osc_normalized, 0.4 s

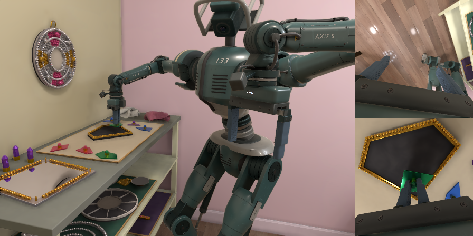R 294 -502 72, 0 1 -100, -70 -71 -1, 14. L 352 414 236, 0 0 -100, 0 -100 0, 110. Base. Camera 778 755 407, -55 -80 -23, -83 56 3

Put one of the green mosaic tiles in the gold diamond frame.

[-0.064, -0.266, -0.096, -0.001, 0.007, 0.081, 0.84, 0.000, 0.000, 0.000, 0.000, 0.000, 0.000, -1.00, 0.000, 0.000, 0.000]
